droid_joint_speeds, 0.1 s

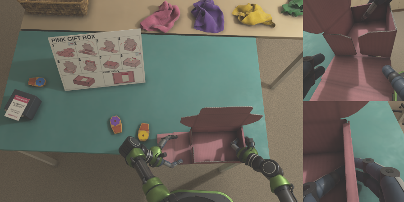R joints -12 -20 88 59 -34 41, 443 -114 26, 72 -4 -69, 3 -100 8, 3, tips 0 -16 143, 12 5 145, -12 4 145. L joints 33 0 66 36 -114 -50, 379 196 52, 39 -83 -40, -91 -29 -30, 96, tips 0 57 146, 12 -56 147, -12 -56 147. Torso joints 774. Base. Camera 131 297 1309, 36 2 -93, 4 -100 0

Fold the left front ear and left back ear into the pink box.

[0.00, 0.01, -0.01, 0.00, 0.00, 0.01, 1.00, 0.000, 0.000, 0.000, 0.000, 0.000, 0.000, 0.000, 0.000, 0.000, 0.10, -0.03, 0.03, -0.02, 0.01, -0.10, 0.24, 0.000, 0.000, 0.000, 0.000, 0.000, 0.000, 0.000, 0.000, 0.000, 0.000, 0.000, 0.000, 0.00]
